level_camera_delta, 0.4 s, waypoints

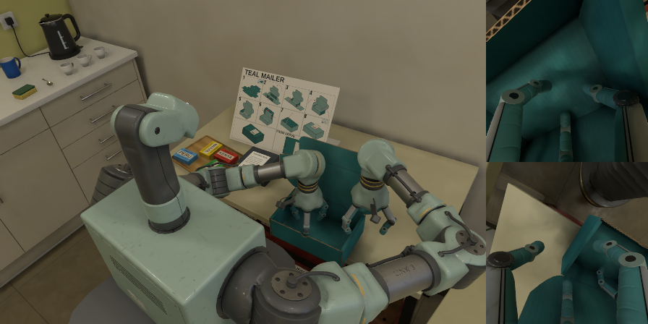R 249 822 703, -1 100 1, -80 -1 60, 88, tips 0 -48 147, 45 28 148, -47 28 148. L 106 929 817, 0 100 0, -78 0 62, 60, tips 0 37 147, 34 -16 148, -32 -22 147. Base. Camera 951, -7 63 77, 99 11 0

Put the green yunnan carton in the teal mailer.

R526460490510502510492t500500500i497496499m505496499 L552487507526555490497t500499500i497497499m501504499 B500500500
